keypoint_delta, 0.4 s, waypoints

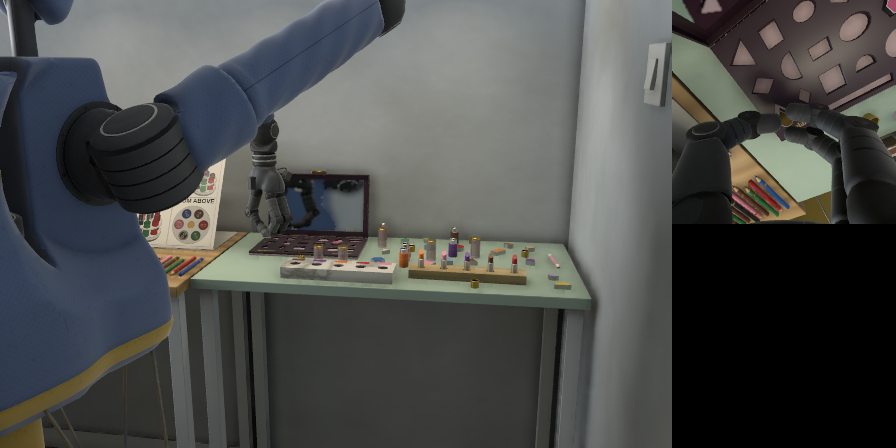R -181 417 1622, 0 100 -1, 69 -1 -72, 3, tips 0 -15 158, 15 11 161, -15 11 160. Base. Camera 459, 0 24 97, 100 1 0

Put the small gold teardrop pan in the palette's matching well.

R493514502503499497497499504t500502499i500498499m500499499 B500500500
